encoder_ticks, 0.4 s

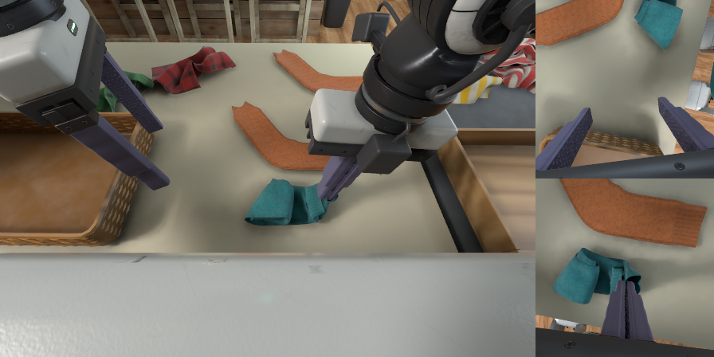R joints 120 38 -101 133 -67 75 -89, 291 -94 841, 0 10 -100, -1 -100 -10, 2. L joints 103 53 -75 126 114 -98 8, 326 163 900, 0 -14 -99, -94 -33 5, 100. Torso joints 192. Base. Head 0 60. Camera 137 0 1144, 50 0 -87, 0 -100 0
3416,2481,895,3556,1283,2897,1031,2,3225,2647,1198,3483,3349,937,2137,100,192,0,0,2048,2048,2730

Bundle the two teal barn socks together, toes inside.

3430,2374,919,3492,1319,2925,1069,0,3225,2647,1198,3483,3349,937,2137,100,192,0,0,2048,2047,2729
